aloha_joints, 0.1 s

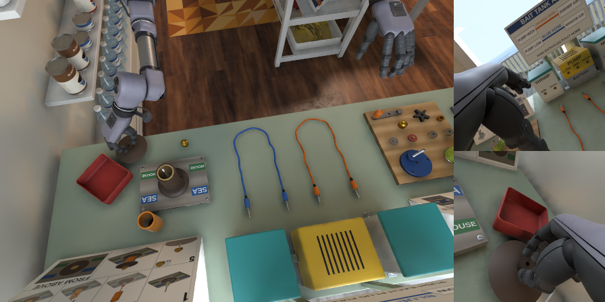R joints -11 15 87 -21 -61 74, 368 -457 48, -1 0 -100, 48 -88 -1, 19, tips 15 31 124, 22 65 125, 5 65 125, -12 43 56, -28 40 51. L joints -25 4 137 5 -52 5, 395 265 267, 38 -9 -92, -92 -2 -38, 96, tips 15 12 123, 26 -105 124, 5 -106 125, -16 -106 122, -40 -102 103. Torso joints 761. Base. Camera 779 -176 740, -42 5 -91, 19 98 -4
[-0.437, 0.078, 2.389, 0.091, -0.908, 0.091, 1.00, 0.015, 0.012, 0.123, 0.026, -0.105, 0.124, 0.005, -0.106, 0.125, -0.016, -0.106, 0.122, -0.040, -0.102, 0.103, -0.196, 0.258, 1.520, -0.374, -1.072, 1.293, 0.20, 0.015, 0.031, 0.124, 0.022, 0.065, 0.125, 0.005, 0.065, 0.125, -0.012, 0.043, 0.056, -0.028, 0.040, 0.051, 0.761, 0.000, 0.000, 0.000]

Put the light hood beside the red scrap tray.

[-0.437, 0.077, 2.389, 0.092, -0.907, 0.091, 1.00, 0.015, 0.012, 0.123, 0.026, -0.105, 0.124, 0.005, -0.106, 0.125, -0.016, -0.106, 0.122, -0.040, -0.102, 0.103, -0.182, 0.242, 1.452, -0.405, -1.018, 1.316, 0.04, 0.017, 0.049, 0.119, 0.021, 0.055, 0.122, 0.005, 0.056, 0.122, -0.012, 0.042, 0.056, -0.027, 0.040, 0.051, 0.761, 0.000, 0.000, 0.000]
